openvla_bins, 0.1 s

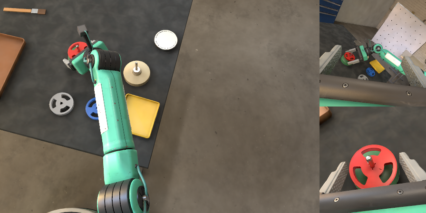R -268 -179 929, -57 -29 77, 71 -65 28, 94. L -611 -172 574, 94 -26 22, 34 67 -66, 110. Camera 856, 5 -34 -94

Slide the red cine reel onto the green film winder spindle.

133 129 116 128 128 128 255 128 128 128 128 128 128 255
